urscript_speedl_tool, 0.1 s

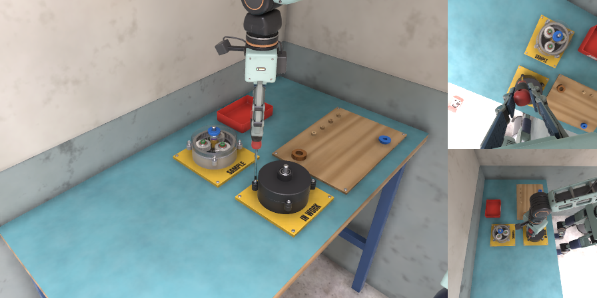R 71 484 741, 0 100 0, 8 0 100, 31. Base. Camera 1583, -1 60 80, 100 1 0

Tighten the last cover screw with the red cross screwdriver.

speedl(in_tool([0.000, -0.004, -0.003, -0.01, 0.03, -2.15]), a=5)
rq_move(255)
set_base([0.000, 0.000, 0.00])
